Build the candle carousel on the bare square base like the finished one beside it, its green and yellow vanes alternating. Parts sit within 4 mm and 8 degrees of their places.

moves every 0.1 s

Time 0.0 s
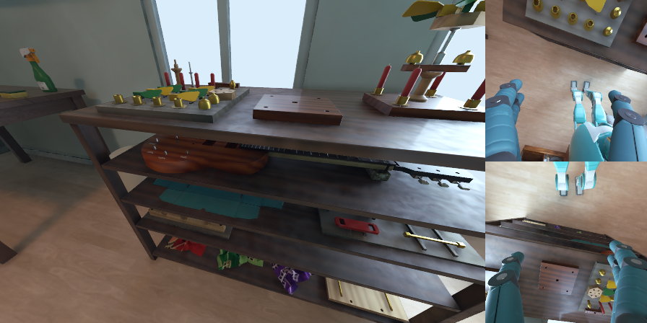C533 R520465293500600501400500498126t500425646i512574647m488574647e593420285 L437463318500600501600500501126t500575645i512426647m488426647e386420266 E500533

hold
R500496500e498510508 L501496499e498509506
R500489499501500500500e493522518 L501489499e496521515
R500485500e490524521 L501486500e497525519
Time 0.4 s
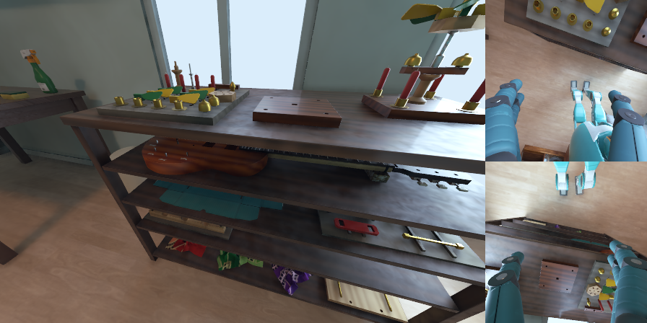C533 R521463297499600502400499498126t500425646i512574647m488574647e593425293 L438460322500600502600500502126t500575645i512426647m488426647e387425273 E500533

R500488501e489522517 L500489500e500525519
R500496501e489522514 L500496501e502527517
R500502501499500499500e492518509 L500503501499500500500e503520511
Le501508504
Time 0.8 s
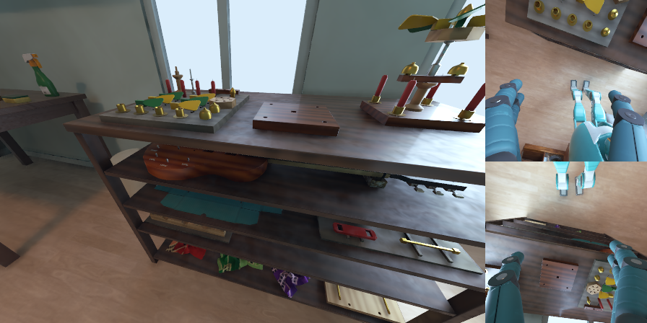C533 R521467294500600501400500500126t500425646i512574647m488574647e589440294 L439465320500600501600500500126t500575645i512426647m488426647e387441279 E500533

hold
hold
hold
Re498507503
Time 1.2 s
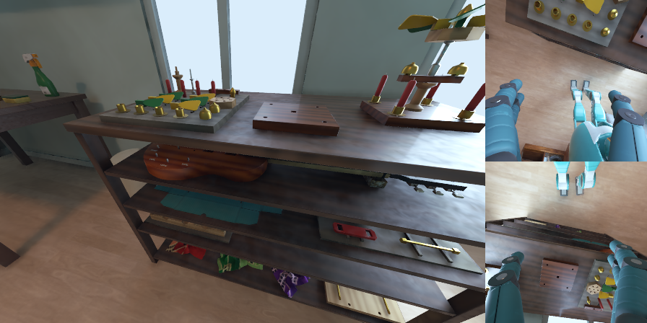C533 R521467294500600501400500500126t500425646i512574647m488574647e589440294 L439465320500600501600500500126t500575645i512426647m488426647e387441279 E500533

Re496511505
R500500500
hold
hold
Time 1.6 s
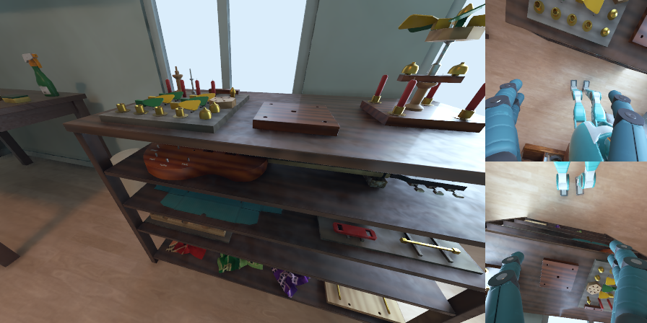C533 R521467294500600501400500500126t500425646i512574647m488574647e588443295 L439465320500600501600500500126t500575645i512426647m488426647e388441279 E500533

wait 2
B501501500
B502503500
B504506500
B506509500
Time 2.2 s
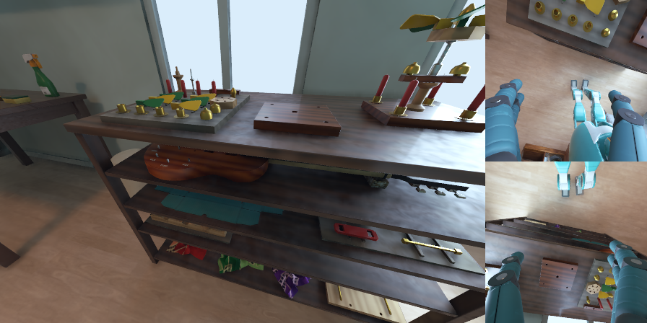C533 R521467294500600501400500500126t500425646i512574647m488574647e587443296 L439465321500600501600500500126t500575645i512426647m488426647e387441279 E500533

B507512499
B509514499
B511517499
B513520499
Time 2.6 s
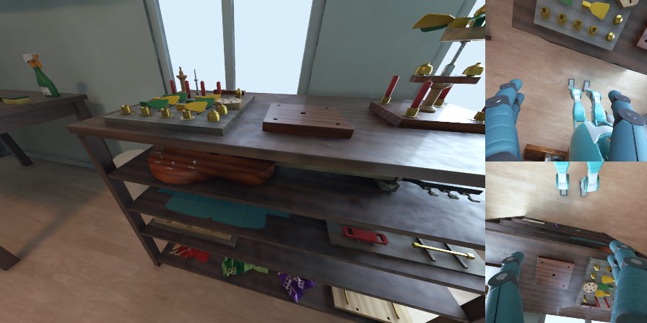C533 R520467296500600501400500500126t500425646i512574647m488574647e586442298 L437464323500600501600500500126t500575645i512426647m488426647e386441282 E500533

B514522499
B516524499
B517526499
B518528499
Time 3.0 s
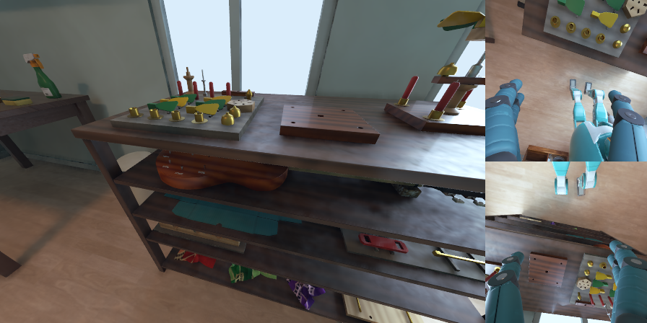C533 R516470296500600501400500499126t500425646i512574647m488574647e582445298 L434468322500600501600500501126t500575645i512426647m488426647e382444280 E500533

B519531499
B521533499
B522534498
B523535498
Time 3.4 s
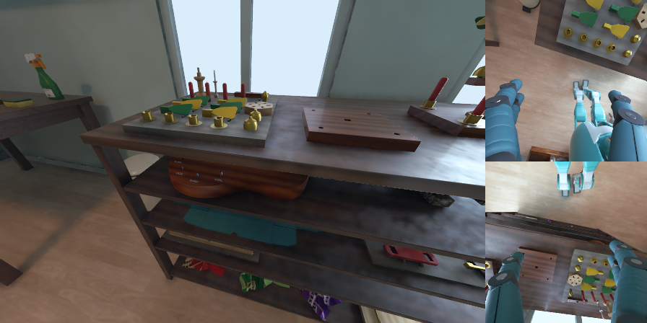C533 R519467294500600501400500500126t500425646i512574647m488574647e586443296 L437465321500600501600500500126t500575645i512426647m488426647e386441280 E500533

B524536499
B524537499
B524538498
B525539498
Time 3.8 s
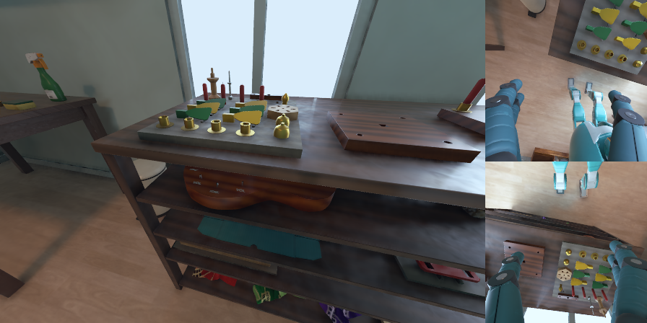C533 R521465290500600501400500499126t500425646i512574647m488574647e587441293 L438463316500600501600500501126t500575645i512426647m488426647e387439274 E500533

B526540498
B526540498
B526540498
B526540499
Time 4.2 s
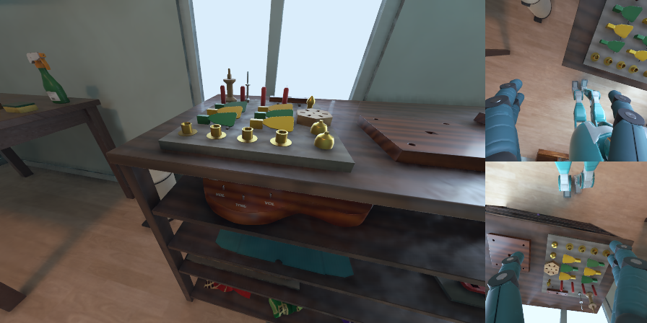C533 R521466294500600501400500499126t500425646i512574647m488574647e588441296 L439464320500600501600500500126t500575645i512426647m488426647e388440278 E500533

B525539499
B525538498
B524538498
B524537499
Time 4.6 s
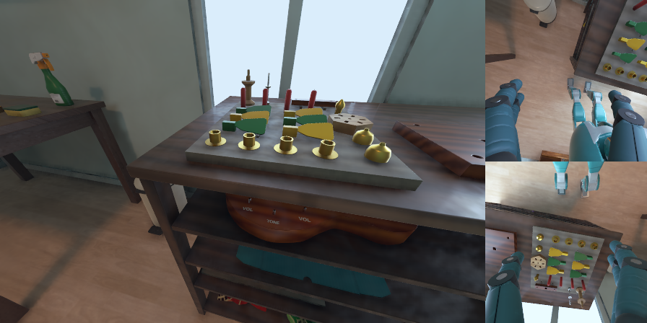C533 R518465294500600501400500499126t500425646i512574647m488574647e585440297 L435463320500600501600500501126t500575645i512426647m488426647e384439278 E500533

B523536499
B523535498
B521533498
B520531499
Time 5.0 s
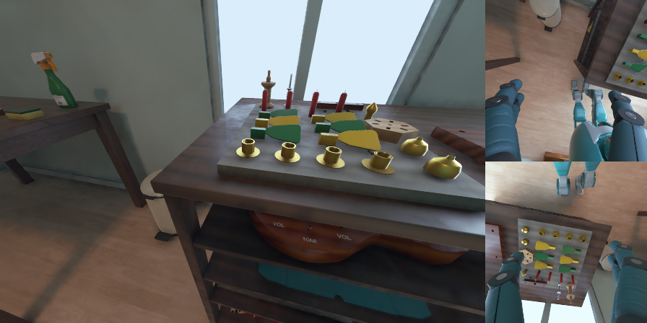C533 R520466293500600501400500500126t500425646i512574647m488574647e587441295 L438464320500600501600500500126t500575645i512426647m488426647e387440279 E500533

B519530499
B518528499
B516525499
B515523499
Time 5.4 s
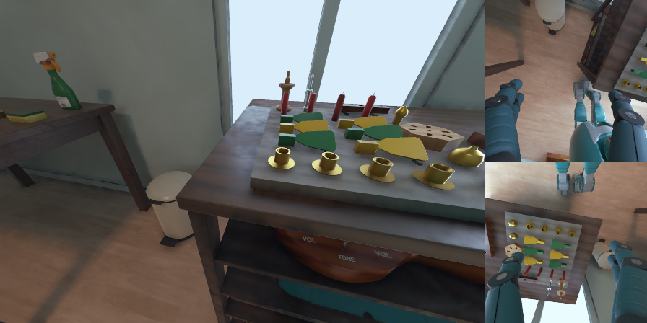C533 R521464296500600501400500499126t500425646i512574647m488574647e588439298 L439461323500600501600500500126t500575645i512426647m488426647e388437281 E500533

B513521499
B512518499
B510515499
B508513499
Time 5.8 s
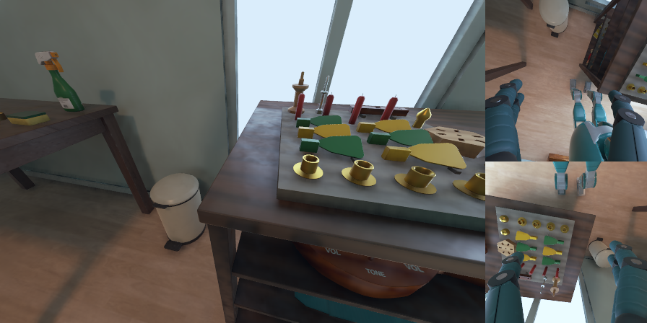C533 R518469294500600501400500500126t500425646i512574647m488574647e585444295 L436467320500600501600500500126t500575645i512426647m488426647e385443279 E500533

B507510500
B505507500
B503505500
hold
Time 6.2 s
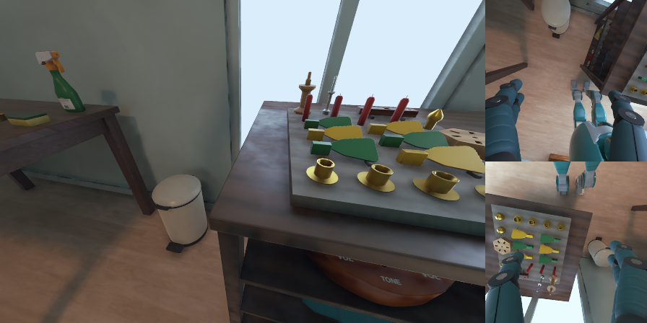C532 R520466295500600501400500499126t500425646i512574647m488574647e586442297 L437464320500600501600500501126t500575645i512426647m488426647e386440278 E500533

hold
hold
hold
hold
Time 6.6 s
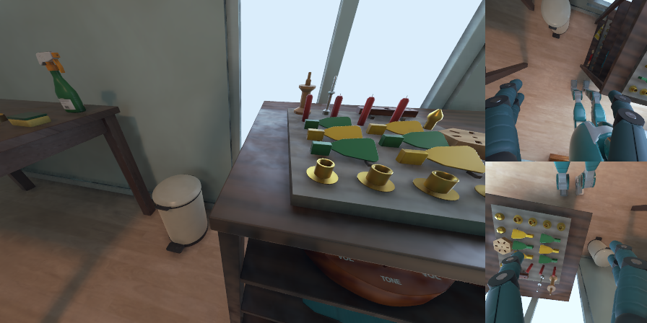C532 R520466294500600501400500498126t500425646i512574647m488574647e586442297 L437464320500600501600500501126t500575645i512426647m488426647e386440278 E500533

hold
hold
hold
E491498
E467493
